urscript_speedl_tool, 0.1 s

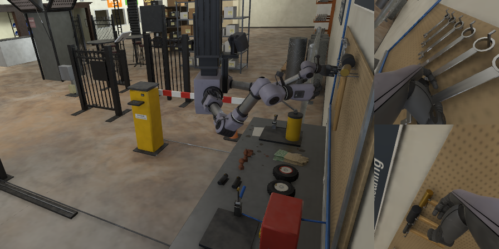R 531 344 1144, 60 -9 79, 80 7 -60, 31, tips 15 24 124, 22 69 125, 5 69 125, -13 69 121, -33 71 109. L 1018 463 1771, 76 6 -65, -62 -21 -75, 18, tips 16 -24 108, 23 -69 110, 5 -43 73, -11 -40 65, -27 -38 59. Base. Camera 1196, -2 42 91, 100 5 0

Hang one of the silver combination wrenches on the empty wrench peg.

speedl(in_tool([0.000, 0.000, 0.000, 0.00, 0.00, 0.00]), a=5) # right
rq_move(174) # right
set_thumb([0.000, 0.000, 0.000]) # right
set_index([0.000, 0.000, 0.000]) # right
set_middle([0.000, 0.000, 0.000]) # right
set_ring([0.000, 0.000, 0.000]) # right
set_little([0.000, 0.000, 0.000]) # right
speedl(in_tool([-0.004, 0.013, -0.001, 0.00, 0.00, 0.00]), a=5) # left
rq_move(208) # left
set_thumb([0.000, 0.000, 0.000]) # left
set_index([0.000, 0.000, 0.000]) # left
set_middle([0.000, 0.000, 0.000]) # left
set_ring([0.000, 0.000, 0.000]) # left
set_little([0.000, 0.000, 0.000]) # left
set_base([0.000, 0.000, 0.00])
